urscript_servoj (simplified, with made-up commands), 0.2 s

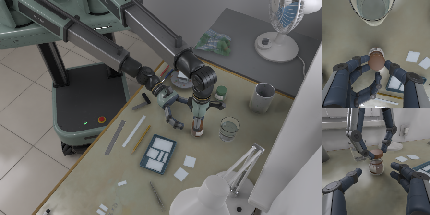R joints -50 71 225 75 19 21, 647 419 40, 84 50 -23, 51 -86 0, 65, tips 0 -42 146, 12 40 147, -12 40 147. L joints 23 91 275 0 -91 131, 691 443 73, 0 1 -100, 90 -44 0, 32, tips 0 27 145, 12 -23 147, -12 -22 146. Torso joints 547. Camera 1259 185 1018, -57 12 -81, 22 97 -1
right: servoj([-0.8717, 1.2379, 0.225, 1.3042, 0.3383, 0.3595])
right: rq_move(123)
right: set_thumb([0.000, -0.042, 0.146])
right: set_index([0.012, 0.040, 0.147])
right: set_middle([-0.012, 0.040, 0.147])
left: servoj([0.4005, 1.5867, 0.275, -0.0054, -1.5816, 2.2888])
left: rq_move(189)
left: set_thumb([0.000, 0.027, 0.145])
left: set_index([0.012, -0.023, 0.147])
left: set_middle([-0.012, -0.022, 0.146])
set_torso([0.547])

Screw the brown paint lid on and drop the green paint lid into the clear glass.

right: servoj([-0.8565, 1.2345, 0.254, 1.2872, 0.3294, 0.3806])
right: set_index([0.012, 0.041, 0.147])
right: set_middle([-0.012, 0.041, 0.147])
left: servoj([0.4013, 1.5763, 0.275, -0.0054, -1.5710, 2.2881])
left: rq_move(220)
left: set_thumb([0.000, 0.017, 0.143])
left: set_index([0.012, -0.015, 0.145])
left: set_middle([-0.012, -0.015, 0.145])
